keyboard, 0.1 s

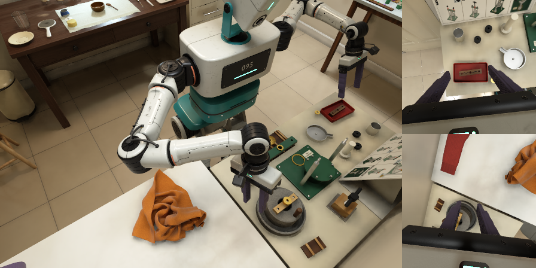R 166 721 298, 14 97 -20, -72 24 66, 44. L 678 779 856, 21 93 -31, -82 -1 -58, 107. Base. Camera 923, 1 79 61, 100 -1 0

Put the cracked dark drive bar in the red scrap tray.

esc
